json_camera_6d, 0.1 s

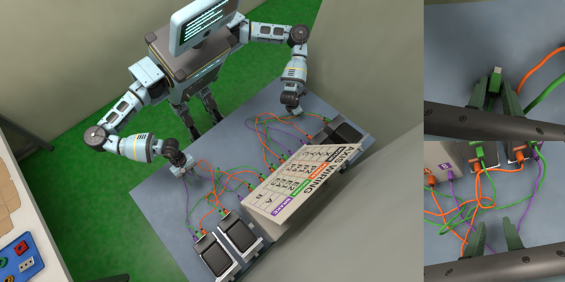R -88 185 1101, 42 74 53, -76 60 -24, 31. L 506 -174 1361, 54 22 82, 30 85 -43, 26. Base. Camera 1198, -7 -43 -90
{"right": {"position": [-0.088, 0.185, 1.101], "rotation": [0.494, 0.302, -0.815, -0.760, 0.605, -0.237], "gripper": 0.031}, "left": {"position": [0.506, -0.174, 1.361], "rotation": [0.789, -0.475, -0.391, 0.301, 0.852, -0.427], "gripper": 0.026}, "base": [0.000, 0.000, 0.000]}

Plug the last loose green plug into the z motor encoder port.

{"right": {"position": [-0.088, 0.185, 1.101], "rotation": [0.494, 0.302, -0.815, -0.760, 0.605, -0.237], "gripper": 0.031}, "left": {"position": [0.505, -0.174, 1.361], "rotation": [0.793, -0.473, -0.384, 0.301, 0.852, -0.428], "gripper": 0.000}, "base": [0.000, 0.000, 0.000]}
